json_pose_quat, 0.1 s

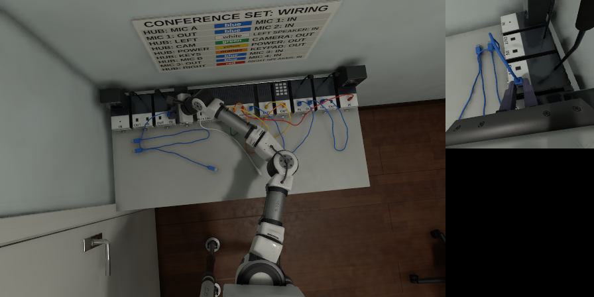R 789 336 74, -6 64 -77, 99 14 4, 15. Base. Camera 489 109 1319, 13 1 -99, 4 -100 0
{"arm": {"position": [0.789, 0.336, 0.074], "rotation": [0.247, -0.612, -0.713, -0.237], "gripper": 0.015}, "base": [0.000, 0.000, 0.000]}

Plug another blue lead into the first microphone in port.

{"arm": {"position": [0.788, 0.336, 0.069], "rotation": [0.249, -0.614, -0.709, -0.241], "gripper": 0.000}}
